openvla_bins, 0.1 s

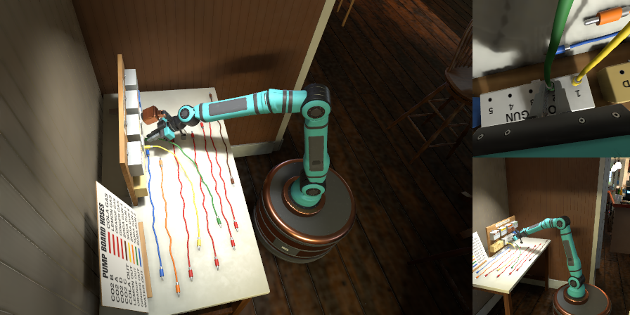R -404 -92 1424, -87 43 25, 23 80 -55, 13. Camera 1229, 12 -58 -81

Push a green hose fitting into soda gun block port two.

127 128 128 129 128 127 1
